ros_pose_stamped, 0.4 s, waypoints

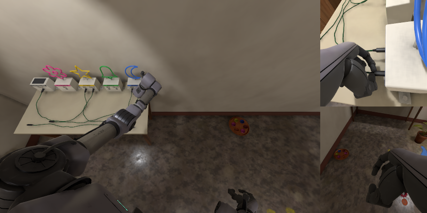R 329 -326 138, 31 33 -89, 39 -90 -19, 10, tips 15 29 109, 22 64 110, 5 44 74, -11 40 66, -27 38 60. L 524 466 31, 32 15 -94, 87 -45 22, 0, tips 13 -41 106, 22 -54 110, 5 -45 63, -12 -43 55, -28 -40 51. Base. Head 36 64. Camera 208 36 831, 35 26 -90, 59 -81 0
right_pose: {position: {x: 0.3288, y: -0.3256, z: 0.1385}, orientation: {x: -0.956, y: -0.178, z: -0.189, w: 0.137}}
right_gripper: {position: 0.0095}
right_thumb: {thumb_x: 0.0154, thumb_y: 0.0293, thumb_z: 0.1086}
right_index: {index_x: 0.0224, index_y: 0.0640, index_z: 0.1096}
right_middle: {middle_x: 0.0050, middle_y: 0.0437, middle_z: 0.0742}
right_ring: {ring_x: -0.0113, ring_y: 0.0399, ring_z: 0.0657}
right_little: {little_x: -0.0271, little_y: 0.0381, little_z: 0.0597}
left_pose: {position: {x: 0.5237, y: 0.4657, z: 0.0312}, orientation: {x: 0.832, y: 0.526, z: 0.177, w: 0.023}}
left_gripper: {position: 0.0000}
left_thumb: {thumb_x: 0.0131, thumb_y: -0.0409, thumb_z: 0.1064}
left_index: {index_x: 0.0215, index_y: -0.0544, index_z: 0.1100}
left_middle: {middle_x: 0.0050, middle_y: -0.0451, middle_z: 0.0626}
left_ring: {ring_x: -0.0118, ring_y: -0.0433, ring_z: 0.0554}
left_little: {little_x: -0.0278, little_y: -0.0405, little_z: 0.0511}
base: {forward: 0.0000, left: 0.0000, turn_left: 0.000}
head: {pan: 0.633, tilt: 1.118}

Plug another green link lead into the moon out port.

right_pose: {position: {x: 0.3322, y: -0.3230, z: 0.1394}, orientation: {x: -0.956, y: -0.178, z: -0.190, w: 0.137}}
right_gripper: {position: 0.0105}
right_thumb: {thumb_x: 0.0152, thumb_y: 0.0285, thumb_z: 0.1079}
right_index: {index_x: 0.0223, index_y: 0.0640, index_z: 0.1094}
right_middle: {middle_x: 0.0050, middle_y: 0.0436, middle_z: 0.0739}
right_ring: {ring_x: -0.0115, ring_y: 0.0398, ring_z: 0.0658}
right_little: {little_x: -0.0274, little_y: 0.0380, little_z: 0.0598}
left_pose: {position: {x: 0.5337, y: 0.4713, z: 0.0365}, orientation: {x: 0.832, y: 0.523, z: 0.184, w: 0.025}}
left_thumb: {thumb_x: 0.0182, thumb_y: -0.0531, thumb_z: 0.0997}
left_index: {index_x: 0.0205, index_y: -0.0374, index_z: 0.0985}
left_middle: {middle_x: 0.0050, middle_y: -0.0443, middle_z: 0.0632}
left_ring: {ring_x: -0.0116, ring_y: -0.0429, ring_z: 0.0558}
left_little: {little_x: -0.0274, little_y: -0.0397, little_z: 0.0510}
base: {forward: 0.0000, left: 0.0003, turn_left: 0.000}
